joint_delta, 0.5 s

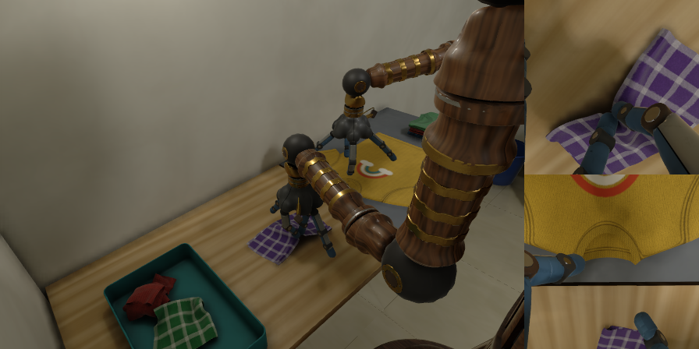R joints 55 55 -111 101 50 -79 -78, 576 -194 124, 1 0 -100, -70 71 -1, 88, tips 0 -53 179, 146 0 157, 0 54 179, -146 0 157. L joints 3 -2 -20 99 -1 -96 -74, 505 107 49, 0 0 -100, 1 100 0, 0, tips 0 14 182, 125 0 173, 0 -3 181, -126 0 173. Torso joints 598. Base. Camera -43 625 778, 67 -48 -57, -63 -78 -8

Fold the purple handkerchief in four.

R500500500500500500500501t500500500i500500500m500500499r501500500 L500502500505501492500501t500463472i504500497m500549460r497500498 B500500500
